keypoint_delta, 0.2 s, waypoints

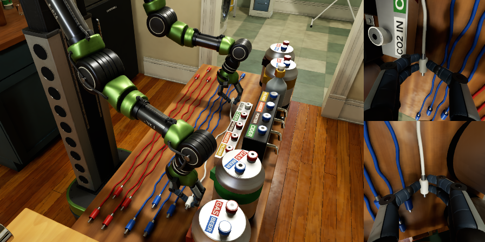R 24 722 512, 22 97 -5, 90 -22 -39, 11, tips 0 -15 142, 12 13 146, -12 13 146. L 219 711 1020, 24 96 -12, -91 27 30, 10, tips 0 11 142, 12 -16 146, -12 -15 147. Base. Camera 747, 0 63 78, 100 0 0

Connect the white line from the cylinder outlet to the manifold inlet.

R474488548570481517546479520t500526486i500477488m500477488 L496451518532483453513484466t500481491i500521491m500520491
